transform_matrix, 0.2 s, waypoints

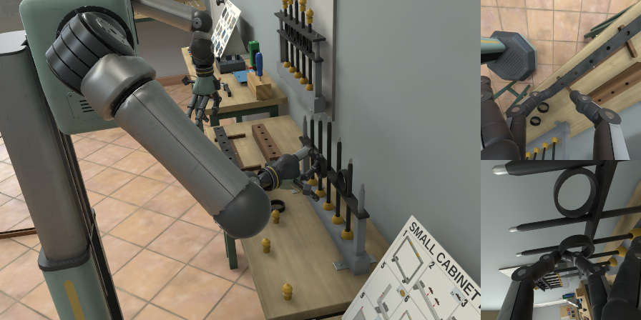R 542 10 1018, 90 43 -8, -10 2 -99, 0, tips 0 -8 144, 23 104 128, 0 7 145, -23 104 128. L 320 465 1000, 0 1 -100, 71 71 0, 27, tips 0 24 145, 23 -102 129, 0 -22 147, -23 -102 129. Base. Camera 178 -1009 1618, 14 87 -48, 98 -20 -8
right matrix: 0.421 -0.100 0.901 0.542 -0.905 0.024 0.425 0.010 -0.064 -0.995 -0.080 1.018; gripper: 0.000; thumb: 0.000 -0.008 0.144; index: 0.023 0.104 0.128; middle: 0.000 0.007 0.145; ring: -0.023 0.104 0.128
left matrix: -0.706 0.709 0.000 0.320 0.709 0.706 0.005 0.465 0.004 0.004 -1.000 1.000; gripper: 0.027; thumb: 0.000 0.024 0.145; index: 0.023 -0.102 0.129; middle: 0.000 -0.022 0.147; ring: -0.023 -0.102 0.129
base: 0.000 0.000 0.000

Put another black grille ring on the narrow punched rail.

right matrix: 0.420 -0.100 0.902 0.571 -0.905 0.024 0.425 0.010 -0.064 -0.995 -0.080 1.016; thumb: 0.000 0.019 0.127; middle: 0.000 -0.033 0.114
left matrix: -0.708 0.706 0.002 0.321 0.706 0.708 0.004 0.466 0.001 0.004 -1.000 1.001; index: 0.023 -0.103 0.129; middle: 0.000 -0.021 0.147
